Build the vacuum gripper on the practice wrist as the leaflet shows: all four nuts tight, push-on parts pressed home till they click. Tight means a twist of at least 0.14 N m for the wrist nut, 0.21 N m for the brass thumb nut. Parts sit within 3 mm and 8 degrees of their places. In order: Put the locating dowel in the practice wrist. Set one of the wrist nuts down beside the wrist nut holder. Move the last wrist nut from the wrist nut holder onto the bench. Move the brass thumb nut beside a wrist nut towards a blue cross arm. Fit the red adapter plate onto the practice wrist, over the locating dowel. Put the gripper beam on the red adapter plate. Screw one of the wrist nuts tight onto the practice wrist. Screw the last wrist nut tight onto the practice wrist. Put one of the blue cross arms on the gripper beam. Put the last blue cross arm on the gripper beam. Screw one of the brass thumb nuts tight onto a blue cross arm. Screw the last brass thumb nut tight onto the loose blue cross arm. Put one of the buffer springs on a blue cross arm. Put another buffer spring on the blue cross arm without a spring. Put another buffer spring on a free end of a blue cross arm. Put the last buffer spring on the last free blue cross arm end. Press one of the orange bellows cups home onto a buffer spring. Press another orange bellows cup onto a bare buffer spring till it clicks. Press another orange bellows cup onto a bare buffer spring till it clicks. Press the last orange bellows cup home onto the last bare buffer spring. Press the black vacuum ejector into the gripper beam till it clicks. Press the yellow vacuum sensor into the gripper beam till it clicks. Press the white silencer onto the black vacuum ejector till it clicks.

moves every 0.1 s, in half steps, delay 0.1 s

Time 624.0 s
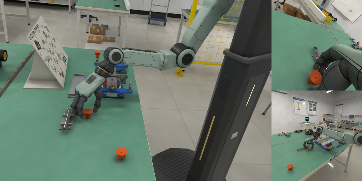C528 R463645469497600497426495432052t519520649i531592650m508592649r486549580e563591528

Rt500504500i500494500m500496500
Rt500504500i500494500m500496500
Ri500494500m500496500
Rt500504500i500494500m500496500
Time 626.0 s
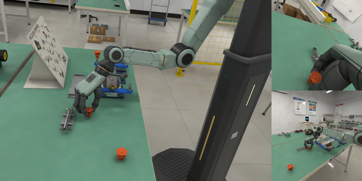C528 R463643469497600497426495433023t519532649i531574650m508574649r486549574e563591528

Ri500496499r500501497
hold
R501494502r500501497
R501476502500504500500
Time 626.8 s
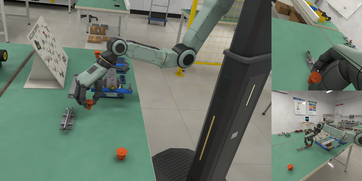C528 R463629471495600497419494442022t519533649i531574650m508574649r486551568e564592527

R502412531502524499500t501508498m500496499
R504420546502524499500t501509498
R505430560503524501500t501510498i499494498m499495499
R505448567503522501500i499493498
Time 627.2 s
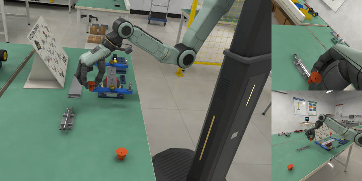C528 R463613478494600498411494456021t519533648i531573650m508573649r486552568e564592527

R505466567502520499500
R504488554502516499500
R503502536502510499500
R501506518t501509498i500496499m500497499
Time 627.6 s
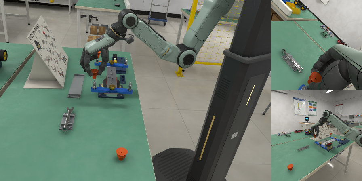C528 R464608492494600500405494469020t519533648i531572650m508572649r486552568e566593531

Rt501507499m500498499
hold
Ri499496499
R500500500
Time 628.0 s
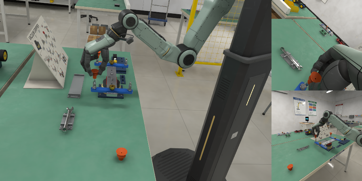C528 R464608493494600500405494469020t519533649i531572650m508573649r486552568e566593531

R500508500501502502500
R500516500502502503500
R500518500
R500516500
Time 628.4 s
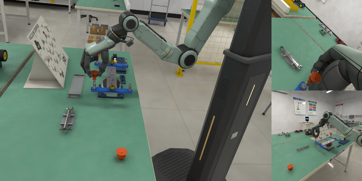C528 R464610493493600501405493470020t519533649i531572650m508573649r486552568e567594531

R500510500
Rt500508498m500497499
Rt500509498i499496499
Rt500508498
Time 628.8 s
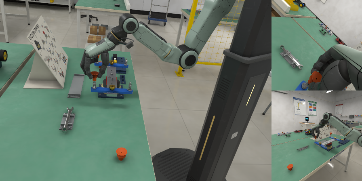C528 R464612492493600501405493470020t519533649i531572650m508573649r486552568e568594531

Rt500507498i499496499
Rt501515496i499493497m500493497r500499501
Rt502525492i498488495m500489495
R500504500t503530490i498486495m500487494r500500501
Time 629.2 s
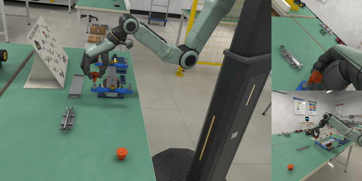C528 R464612492493600501405493470021t519532649i531572650m508573650r486551568e568594531

R500510500r500501500
R500514500r500501499
R498516501
R498516501
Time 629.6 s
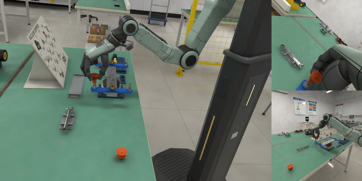C528 R464614492492600501405493470021t519533649i532571650m508573649r486552568e569594532

R498522501t503533488i496485494m499485493
R498524501t504537486i496483493m499483492
Rt505541484i496481493m498482492
R498516501
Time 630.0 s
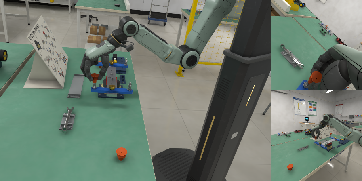C528 R464614492492600501405492470020t519532648i532571649m508573649r486552568e569594532

R498508501i496482493
R498500501
R499490503
R498488504
